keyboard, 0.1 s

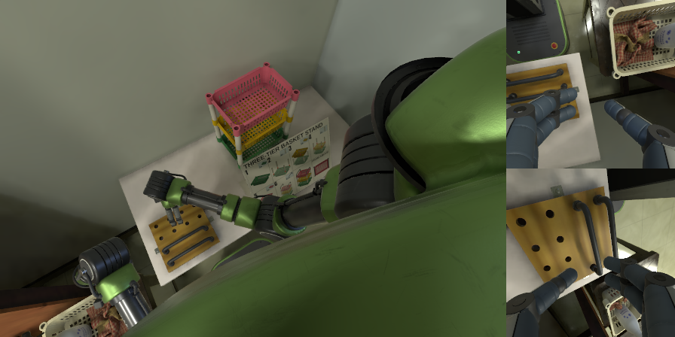R -286 844 187, 3 90 -43, 37 -41 -84, 32, tips 0 -25 145, 12 24 147, -12 24 147. L -408 751 -8, -8 100 -5, -96 -9 -28, 33, tips 0 25 145, 12 -24 146, -12 -25 146. Base. Camera 1029, 0 91 41, 100 0 0

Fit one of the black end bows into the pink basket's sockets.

R> a2 f14 s12 i1 q3 l2 L> x1
